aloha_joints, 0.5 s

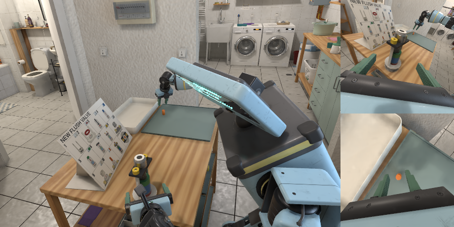R joints 139 78 -109 59 -98 73 39, 491 -764 895, 20 -28 -94, -84 -54 -1, 43. L joints 125 69 -98 128 -49 18 -45, 464 113 985, 29 -91 -30, -95 -30 2, 110. Torso joints 339. Base. Camera 327 641 1553, 7 -88 -47, -100 -5 -6
[2.181, 1.198, -1.712, 2.239, -0.853, 0.316, -0.784, 1.00, 2.418, 1.363, -1.899, 1.026, -1.709, 1.278, 0.683, 0.39, 0.339, 0.000, 0.000, 0.000]

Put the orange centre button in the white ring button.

[2.182, 1.198, -1.712, 2.239, -0.853, 0.315, -0.784, 1.00, 2.397, 1.377, -1.902, 1.057, -1.710, 1.257, 0.707, 0.35, 0.339, 0.000, 0.000, 0.000]
